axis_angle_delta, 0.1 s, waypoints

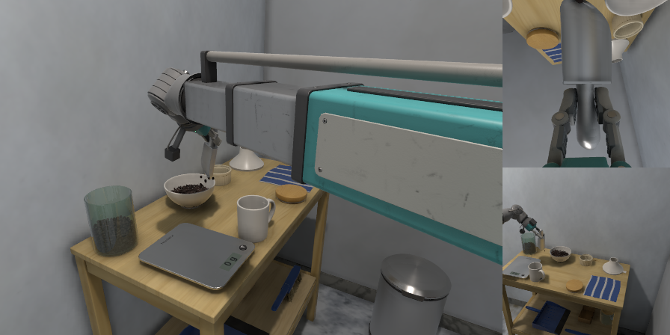R 794 191 240, 58 -47 -67, 71 69 13, 17. Camera 62 306 458, 89 -26 -37, -28 -96 1

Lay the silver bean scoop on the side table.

position: 1.4 -5.7 -2.2; rotation: 0.75 0.26 -0.61 13.9; gripper: 0.0
